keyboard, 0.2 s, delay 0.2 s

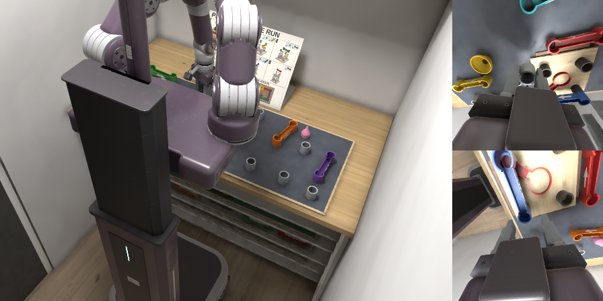R 44 981 1052, 0 100 0, 55 0 83, 56. L -26 991 1255, 0 100 1, 66 1 -75, 33. Base. Camera 1111, 4 72 70, 100 -6 0

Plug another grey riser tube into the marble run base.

R> d31 f16 s23 e6 L> d7 r5 s19 x10
